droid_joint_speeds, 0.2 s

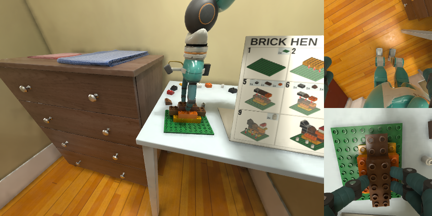R joints -47 135 28 122 -85 41 -80, 333 -360 67, 1 -2 -100, 64 -77 2, 26, tips 0 -20 144, 12 23 146, -12 23 146. L joints 109 60 -49 114 -62 111 -4, 349 132 388, 0 0 -100, 0 -100 0, 126, tips 0 75 145, 12 -74 147, -12 -74 147. Torso joints 465. Base. Head -46 32. Camera 170 -64 255, 59 -61 -53, -72 -70 0

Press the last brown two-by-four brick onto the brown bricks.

[0.00, 0.03, 0.02, -0.01, 0.03, 0.01, 0.00, 0.80, 0.000, -0.080, 0.026, 0.000, 0.075, 0.019, 0.000, 0.072, 0.017, -0.02, 0.00, -0.01, -0.01, -0.01, 0.00, -0.02, 0.00, 0.000, 0.000, 0.000, 0.000, 0.000, 0.000, 0.000, 0.000, 0.000, 0.002, 0.000, 0.000, 0.00, 0.00, 0.00]
